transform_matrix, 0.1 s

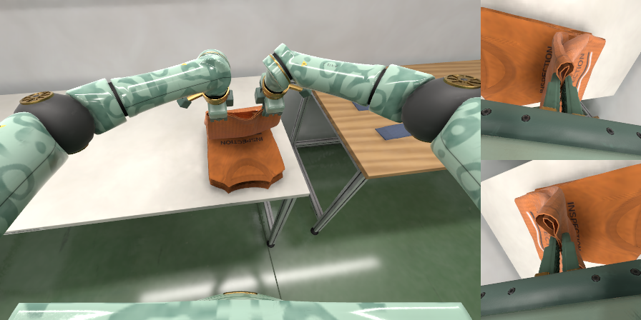R 643 -81 1037, 41 6 -91, -90 -13 -41, 6. L 622 69 1037, 41 4 -91, 90 13 42, 5. Base. Head 0 52. Camera 115 0 1455, 62 0 -79, 0 -100 0
right matrix: 0.148 -0.900 0.410 0.643 -0.989 -0.134 0.065 -0.081 -0.004 -0.415 -0.910 1.037; gripper: 0.006
left matrix: -0.134 0.900 0.415 0.622 0.991 0.127 0.044 0.069 -0.013 0.417 -0.909 1.037; gripper: 0.005
base: 0.000 0.000 0.000
head: -0.001 0.908

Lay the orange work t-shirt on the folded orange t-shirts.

right matrix: 0.139 -0.901 0.410 0.626 -0.990 -0.125 0.061 -0.084 -0.004 -0.415 -0.910 1.029; gripper: 0.004
left matrix: -0.134 0.896 0.422 0.606 0.991 0.127 0.044 0.066 -0.014 0.424 -0.905 1.028; gripper: 0.000
head: -0.003 0.908
